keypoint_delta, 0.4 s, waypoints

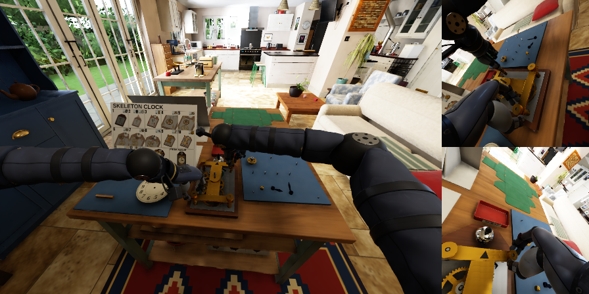R 46 430 470, 1 100 0, 49 0 87, 16, tips 16 31 124, 24 63 125, 6 61 125, -10 40 62, -21 39 56. L -92 429 308, -1 100 0, -74 -1 -67, 29, tips 15 -25 124, 23 -69 126, 6 -69 125, -10 -41 63, -21 -39 57. Base. Camera 513, 0 60 80, 100 0 0

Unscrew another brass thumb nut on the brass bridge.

R501500501518499509479499488t500515495i499493498m500493497r500500496l500500498 L499499501484501525518500476t499500500i500500500m500500500r500501502l500500502 B500500500
